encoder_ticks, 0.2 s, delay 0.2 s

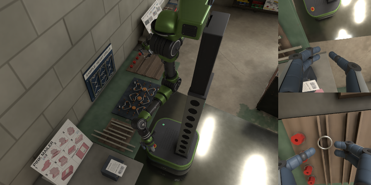R joints 36 12 58 35 -42 124, 494 -468 843, 0 1 -100, -100 0 0, 43, tips 0 -30 129, 12 30 131, -12 30 131. L joints 76 -22 106 -40 -82 -91, 72 471 920, 0 0 -100, -94 34 0, 22, tips 0 20 146, 12 -19 147, -12 -19 147. Torso joints 833. Base. Camera -174 1029 2211, 29 -58 -76, -91 -42 -4
2457,2183,2712,2443,1572,3457,43,0,-30,129,12,30,131,-12,30,131,2912,1801,3254,1592,1120,1016,22,0,20,146,12,-19,147,-12,-19,147,833,0,0,2048

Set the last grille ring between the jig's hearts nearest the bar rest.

2456,2184,2703,2447,1582,3451,43,0,-30,129,12,30,130,-12,30,131,2912,1800,3254,1591,1120,1016,22,0,20,146,12,-19,147,-12,-19,147,833,0,0,2048
